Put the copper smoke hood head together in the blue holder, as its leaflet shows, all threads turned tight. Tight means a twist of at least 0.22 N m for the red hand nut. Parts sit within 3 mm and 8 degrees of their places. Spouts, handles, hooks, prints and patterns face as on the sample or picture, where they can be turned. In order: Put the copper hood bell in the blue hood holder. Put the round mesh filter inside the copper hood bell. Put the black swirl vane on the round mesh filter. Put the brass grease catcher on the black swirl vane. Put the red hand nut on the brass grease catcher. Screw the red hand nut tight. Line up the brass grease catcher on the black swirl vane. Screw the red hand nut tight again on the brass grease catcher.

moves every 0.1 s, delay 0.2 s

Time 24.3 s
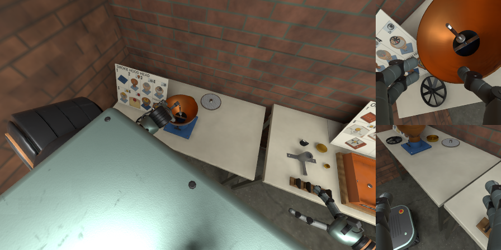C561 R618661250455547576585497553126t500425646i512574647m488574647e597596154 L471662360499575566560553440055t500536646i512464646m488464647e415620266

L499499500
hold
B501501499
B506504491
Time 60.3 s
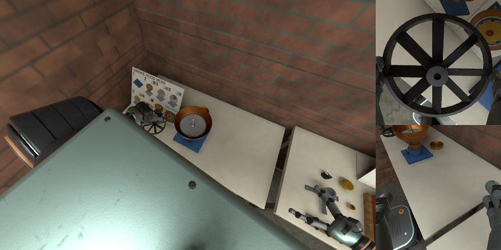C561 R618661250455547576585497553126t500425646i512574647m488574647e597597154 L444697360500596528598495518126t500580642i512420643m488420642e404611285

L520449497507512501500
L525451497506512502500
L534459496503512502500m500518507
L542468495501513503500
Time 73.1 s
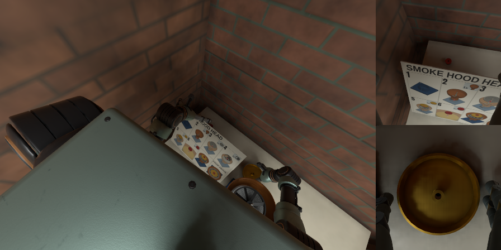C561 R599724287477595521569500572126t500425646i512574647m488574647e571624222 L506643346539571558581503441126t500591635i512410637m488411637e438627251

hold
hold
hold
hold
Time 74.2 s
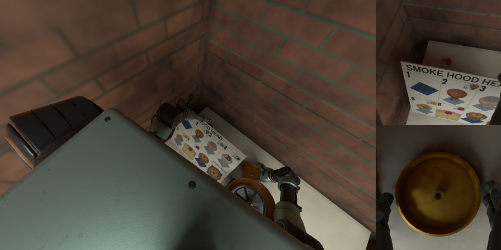C561 R599725287478595521569500572126t500425646i512574647m488574647e572624222 L506643346539571558581503441126t500591635i512410637m488411637e438627251

R499501500t500512500i500488500m500488500
Rt500511500i500489500m500489500
R500499499t500504500i500494500m500494500
Rt500506503i500496502m500495502
Rt500516504i500489503m500489503
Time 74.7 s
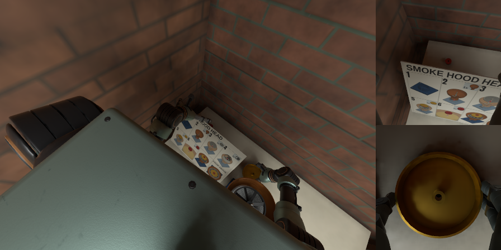C561 R599725287477595521569500572114t500433645i512564647m488565647e572624223 L506643346539571558581503441126t500591635i512410637m488411637e438627251

Rt500525504i500483503m500482503
hold
Rt500526502i500480502m500480502
Rm500479502
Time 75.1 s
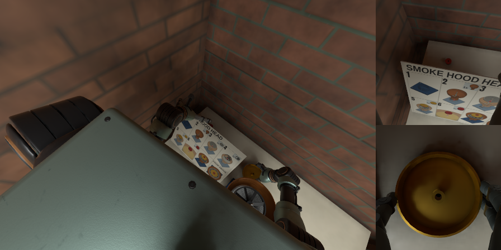C561 R599725287477595521569500572112t500435647i512564647m488564647e572624223 L506643346539571558581503441126t500591635i512410637m488411637e438627251

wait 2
R499494500 L503497498499502498500t500495503i500505503m500504503
R499487500 L507495496497505496500
R499476499 L513492492495510493500t500499501m500501500
R499465499501499500500 L518489489493514490500t500494504i500508504m500505503
R497455502506498501500 L523486487491517487500t500501500i500502501m500501501
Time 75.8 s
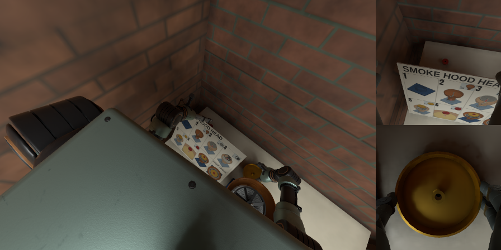C561 R599723287478595521569500572111t500434646i512563647m488563647e570625221 L508642346543571555579500438126t500587637i512413639m488413639e436627254

R495449505512497503500 L526485486490519485500t500493504i500507504m500507504
R494447508518495504500 L525485484490520485500t500501500i500497499m500499500
R494447509522494505500 L523485481490521485500
R493449510523494505500 L519486479489521484500
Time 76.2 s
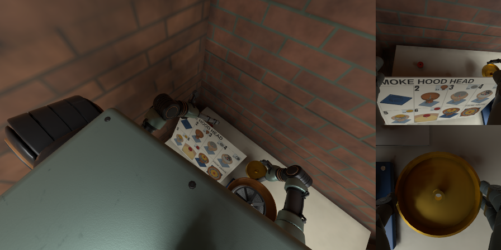C561 R598705288475593529567495574111t500434646i512563647m488563647e567628210 L519637340566567534560479423126t500585639i512419642m488417641e426625268

R492449510523494505500 L515486477489520484500
R492448510524493505500 L511486474489520485500
R492449510523493505500 L507487472490520485500
R493450510523494505500 L503488470490520485500
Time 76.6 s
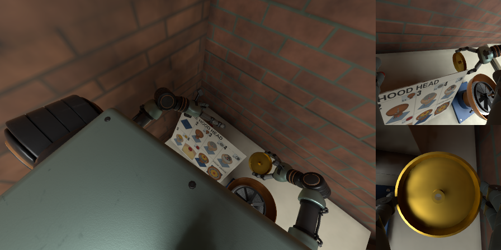C561 R595682293466577554561475575111t500434646i512563647m488563647e568628198 L528631331585552502528456415126t500586639i512416641m488415640e419622280

R492449511524494505500 L501488467489520484500
R490450510524494505500 L499487466489520484500
R487451508524493505500 L498487466490520485500
R480454505526493505500 L498489469491518487500
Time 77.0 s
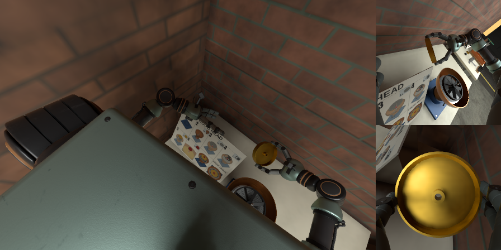C561 R591660298455552573557454568111t500434646i512563647m488563647e572627191 L530625318590530469491441420126t500586639i512415641m488415640e421622281

R472458501527493506500 L498491472492516488500
R462466496527493506500 L498493479494512491500
R456473492527492505500 L498495487496508495500
R452480488526493505500 L498497494
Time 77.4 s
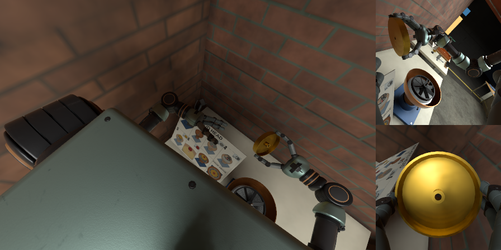C561 R582640301444518581555435553111t500434646i512563647m488563647e570627188 L529620304582505443459437435126t500586639i512415641m488415640e429626277

R450486486524493505500 L499499498500501499500
R449489486523493504500
R450489486522493504500
R454489487521494504500
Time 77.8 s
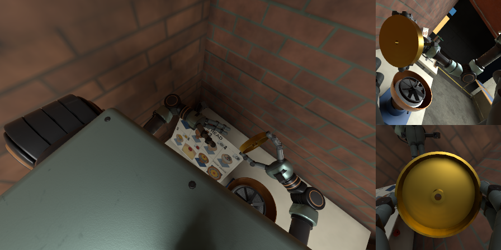C561 R563630296436483575556424531111t500434646i512563647m488563647e555629188 L529619300578499437451437440126t500586639i512415641m488415640e433627276

R459490488519494504500
R470494491513495503500
R482496494508497501500
R492498496
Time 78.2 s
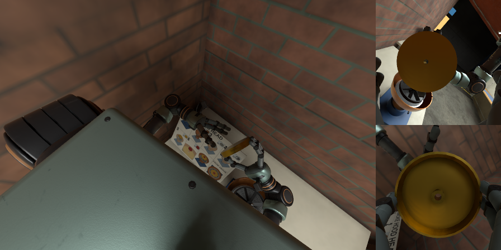C561 R543625290432458560560421512111t500434646i512563647m488563647e539629192 L529619301578499437451437440126t500586639i512415641m488415640e434627276

R498499498501499500500
hold
hold
hold
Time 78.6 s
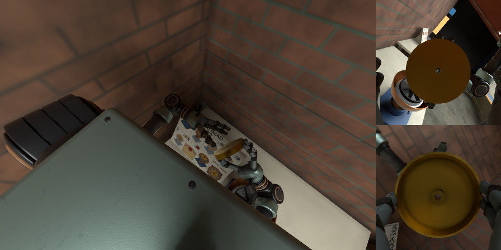C561 R538624289431453555560421507111t500434646i512563647m488563647e535628194 L529619301578499437451437440126t500586639i512415641m488415640e434627276

hold
R499499498 L499499498
L500499497
hold
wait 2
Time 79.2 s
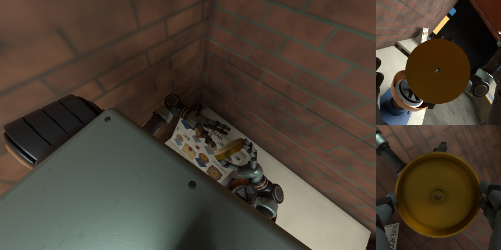C561 R538624289431453555560421508111t500434646i512563647m488563647e535628194 L529619300578499437451437440126t500586639i512415641m488415640e434627276

hold
B500500495
B499500487
B498500477
B498500467
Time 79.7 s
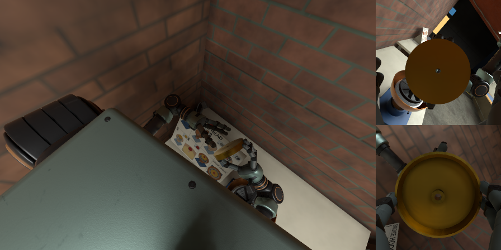C561 R538624289431453555560421508111t500434646i512563647m488563647e535628194 L530619300578499437451437440126t500586639i512415641m488415640e434627276

B498499458
B497499451
B496500443
B496500436
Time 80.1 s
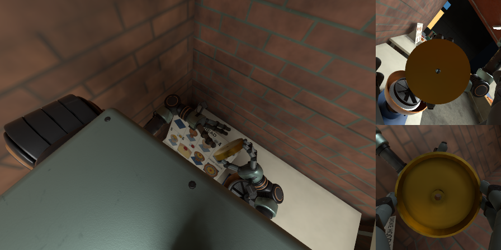C561 R538624289431453555560421508111t500434646i512563647m488563647e535628194 L530619300578499437451437440126t500586639i512415641m488415640e434627276

B496499432
B496499426
B495500423
B495500420
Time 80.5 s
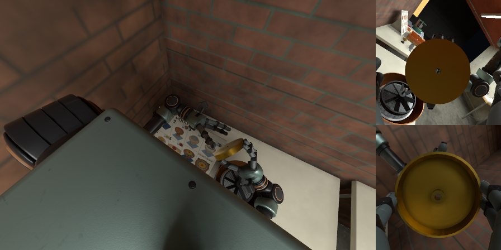C561 R538624289431453555560421508111t500434646i512563647m488563647e535628194 L530619300578499437451437440126t500586639i512415641m488415640e434627275

B495499421
B495499418
B495500418
B495500422
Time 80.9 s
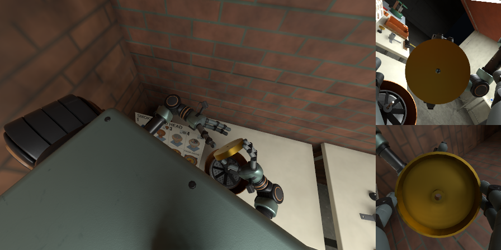C561 R538624289431453555560421508111t500434646i512563647m488563647e535628194 L529619300578499437451437440126t500586639i512415641m488415640e434627276

B495499424
B496499431
B496500435
B496500441
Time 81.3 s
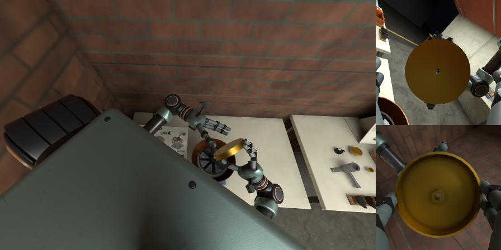C561 R538624289431453555560421508111t500434646i512563647m488563647e535628194 L529619300578499437451437440126t500586639i512415641m488415640e434627276

B497500449
B498500457
B498500465
B498499475
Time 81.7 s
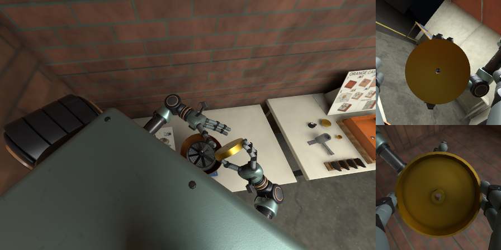C561 R538624289431453555560421508111t500434646i512563647m488563647e535628194 L529619300578499437451437440126t500586639i512415641m488415640e434627276

B499499484
hold
hold
hold
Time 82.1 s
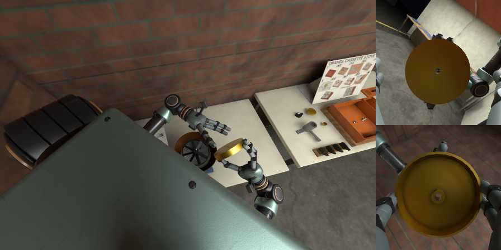C561 R538624289431453555560421508111t500434646i512563647m488563647e535628194 L530619300578499437451437440126t500586639i512415641m488415640e434627276

hold
hold
hold
R500506498 L500506498
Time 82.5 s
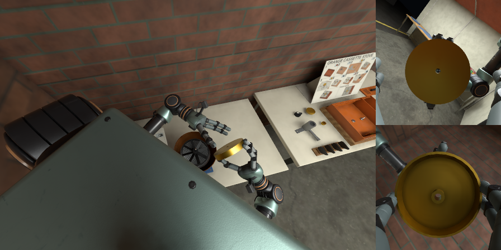C561 R538624289431453555560421508111t500434646i512563647m488563647e535628194 L530619300578499437451437440126t500586639i512415641m488415640e434627276

R500514499 L499514499
R500519499 L499520499
R500520499 L499522499
R499515499 L499516499500500501500
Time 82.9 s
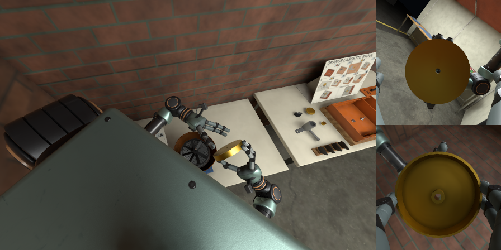C561 R538628289431453555561421508111t500434646i512563647m488563647e536629195 L529623301578499437451437440126t500586639i512415641m488415640e434628275

R499506499 L499506499
R499501499
hold
L500500499
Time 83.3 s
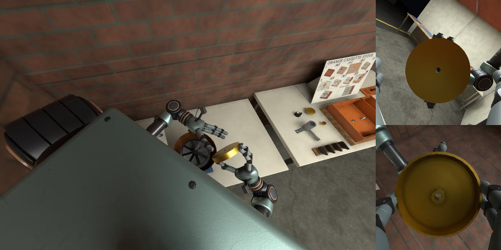C561 R538634289431453555561421508111t500434646i512563647m488563647e538629196 L529629300578499437452436440126t500586639i512415641m488415640e435628274

hold
L501499498t500494503i500506503m500505503
L503501493t500486506i500514506m500513506
L506504488499501499500
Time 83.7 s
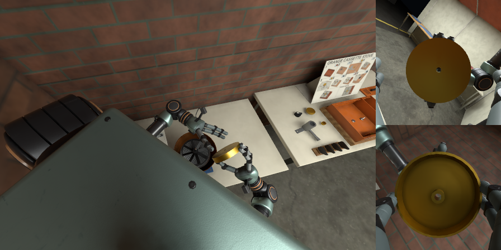C561 R538634289431453555560421508111t500434646i512563647m488563647e538629197 L529629301578500437452436440126t500586639i512416641m488415640e435628274

L510506482i500510503m500510504
L512507479t500497501i500511501m500510502
L511505482t500497501i500513501m500514501
L507503488t500495500i500511500m500512500
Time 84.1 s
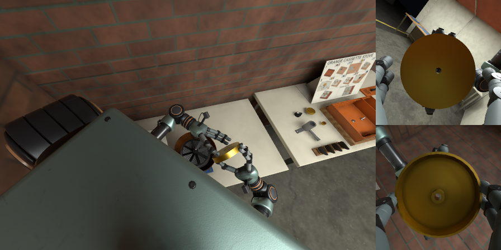C561 R538634289431453555560421508111t500434646i512563647m488563647e538629196 L533631295577498437450436441126t500572645i512430646m488428646e439629269

L503502493t500490500i500499500m500501500
Lt500492500i500501500m500501500
Lt500494503i500510502m500509502
Lt500487505i500521503m500520503
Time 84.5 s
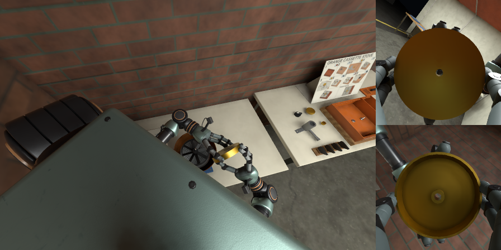C561 R538634289431453555560421508111t500434646i512562647m488563647e538629196 L535633291578498437451436441114t500567645i512435646m488435646e443629264

Lt500477505i500525503m500525503
Li500523502m500522502
Li500522502
hold
hold
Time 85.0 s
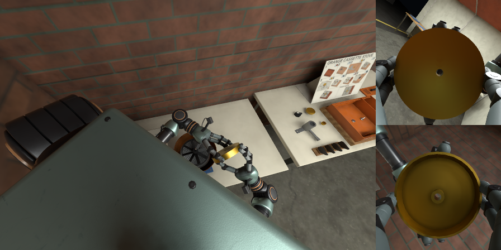C561 R538634289431453555560421508112t500434646i512563647m488563647e538629196 L535633291578499437451436441112t500567647i512438647m488438647e444629264

R500499500t500513502i500491501m500490501
R500500499t500501500i500500501m500500501
Rt500499500i500502500m500502500
Rt500498500i500503500m500503500
R502500496t500497500i500503500m500503500
R505502491t500493500i500507500m500508500 L499498499
R509506483t500495501i500507500m500507500 L497497502
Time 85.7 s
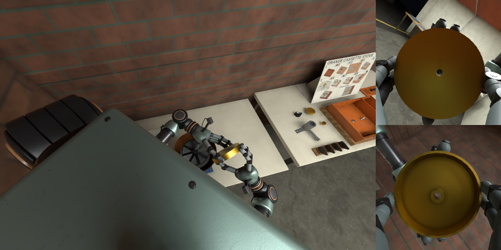C561 R538634289431453555561421508118t500430645i512565647m488565647e538629196 L535633291577499437451436441112t500567647i512438647m488438647e444629264

R513508478499500500500t500497500 L495496505
R515507478494499499500m500502500 L492494510
R516506480487497499500i500501500 L489494515501500501500
R516505485477496499500 L487499514505500504500
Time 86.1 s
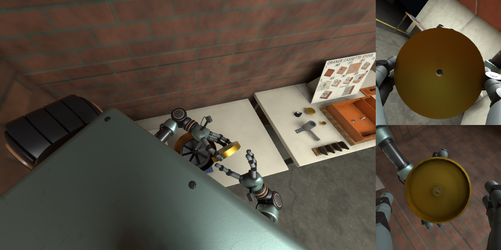C561 R543637282431454556560421509126t500425646i512573647m488573647e542629192 L534632293577498437451436441112t500567647i512438647m488438647e442629265

R517504488469497499500 L487506512510499506500
R519503488465500499500 L486514508515499510500
R520504487463503500500 L484520506519499514500
R520504488463507502500 L483523506522499515500
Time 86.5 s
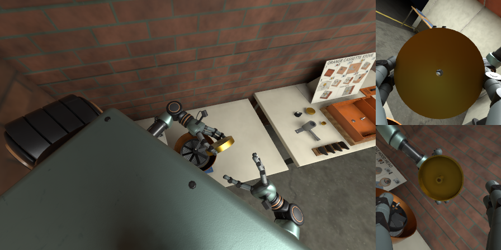C561 R551640276427479565557429541126t500425645i512574647m488574647e549627178 L529634299578511438456439434112t500567647i512438647m488438647e436628272

R520503488463511503500 L483525507523499516500
R519503488464515504500 L483525507524498516500
R518504489466518505500 L483525507524498516500
R517504490471520505500 L484523506521499515500
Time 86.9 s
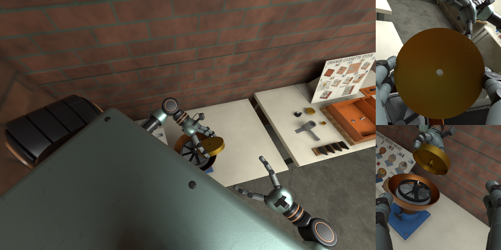C561 R560643272436518575565461565126t500425645i512574647m488574647e560619161 L521645303572547449470455416112t500567647i512438647m488438647e428626274

R516504491474522504500 L485522506520499514500
R515504491477524504500 L486522505519499514500
R515503491480525504500 L487521504518499513500
R515503491483526504500 L489518504517499512500
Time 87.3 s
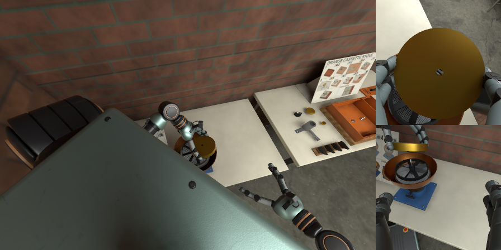C561 R568645268457548577585491552126t500425645i512574647m488574647e570608148 L514657306559575470479478405112t500567647i512438647m488438647e427626267

R515504491484529503500 L490514504514499510500
R515505491486532503500 L492510503509499507500
R516505492489534502500 L494506502506500504500
R516505492492534501500 L496503501503500502500
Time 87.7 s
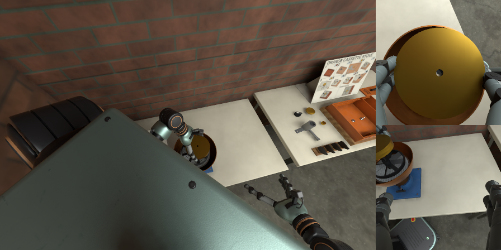C561 R575648264485565574599505515126t500425645i512574647m488574647e569603144 L510664309546588489483496402112t500567647i512438647m488438647e434627255

R515505492495533500500
R514506492498532500500
R514506493500530499500
R511504494501523498500
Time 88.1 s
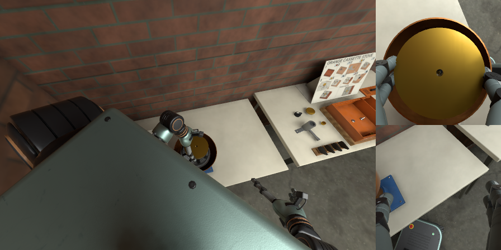C561 R584650261520572566593507465126t500425645i512574647m488574647e543611149 L509666309543590492483500401112t500567647i512438647m488438647e437626251

R508503495501516499500
R505502497501508499500
R503501499501504499500
R501500499 L501499499
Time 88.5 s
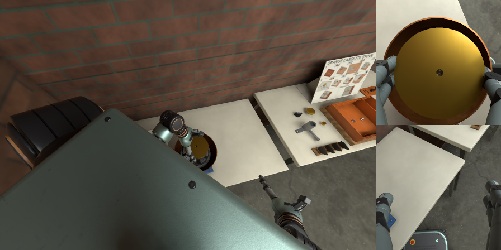C561 R589652258540571558579506438126t500425645i512574647m488574647e518611161 L509666309543590492483500401112t500567647i512438647m488438647e438626250

hold
hold
hold
hold
L500499500
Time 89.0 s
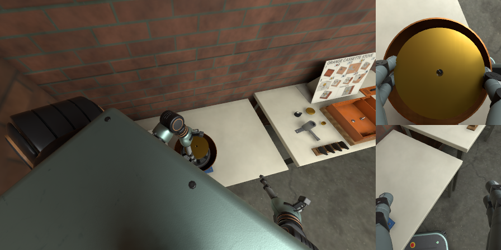C561 R589652258542570558577506437126t500425645i512574647m488574647e514611163 L509666309543590492483500401112t500567647i512438647m488438647e438626250

R501500501 L501499501
hold
hold
hold
L498502499502500500500
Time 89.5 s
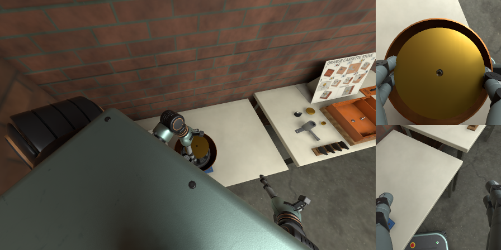C561 R589652258541570558577506437126t500425645i512574647m488574647e514611164 L509666309543590492483500401112t500567647i512438647m488438647e438626251

L496505499
L497506500
L499506500501500500500
L500505500
L500503500
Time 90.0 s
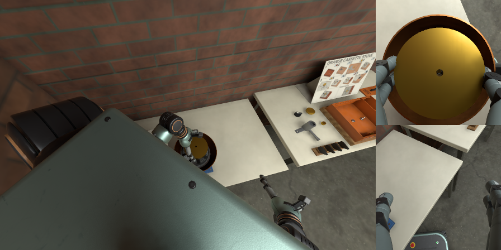C561 R589652259542570558577506437126t500425645i512574647m488574647e514611164 L508668309543590494483501401112t500567647i512438647m488438647e437626250

hold
hold
hold
L500505499
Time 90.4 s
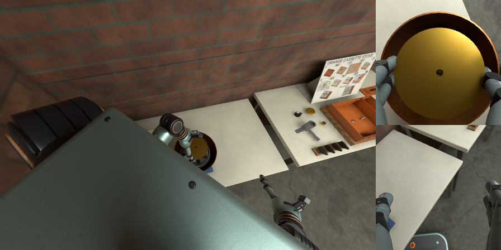C561 R589652258541570558577506437126t500425645i512574647m488574647e514611164 L508670309543590494483502402112t500567647i512438647m488438647e437626249

L500510499
L500513500
L499515500
L499512500
L499507500
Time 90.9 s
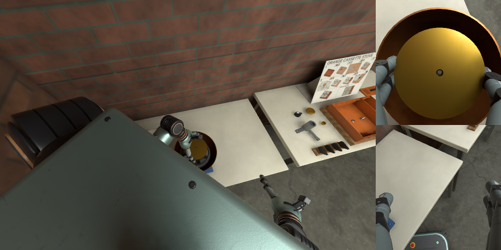C561 R589652258541570558577506437126t500425645i512574647m488574647e514611164 L508674309543590494483502401112t500567647i512438647m488438647e437626249

L500503500
hold
hold
L500501500t500489503i500511502m500511502
